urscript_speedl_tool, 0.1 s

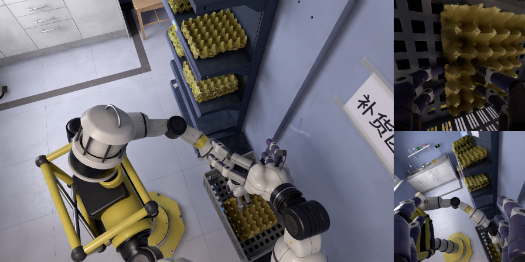R 153 852 377, -34 50 80, 92 35 18, 202, tips 29 -117 235, 29 116 235, -29 116 235, -29 -116 235. L 270 1837 429, 13 94 -32, 40 -34 -85, 94, tips 29 63 234, 29 -56 233, -29 -58 234, -29 62 234. Camera 2290, -1 88 47, 100 1 0

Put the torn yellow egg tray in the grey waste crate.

speedl(in_tool([0.000, 0.000, 0.000, 0.00, 0.00, 0.00]), a=5) # right
rq_move(0) # right
set_thumb([0.000, 0.000, 0.000]) # right
set_index([0.000, 0.000, 0.000]) # right
set_middle([0.000, 0.000, 0.000]) # right
set_ring([0.000, 0.000, 0.000]) # right
speedl(in_tool([0.000, 0.000, 0.000, -0.03, -0.01, 0.00]), a=5) # left
rq_move(126) # left
set_thumb([-0.005, -0.012, 0.000]) # left
set_index([0.000, -0.010, 0.001]) # left
set_middle([0.000, 0.000, 0.000]) # left
set_ring([0.000, 0.000, 0.000]) # left
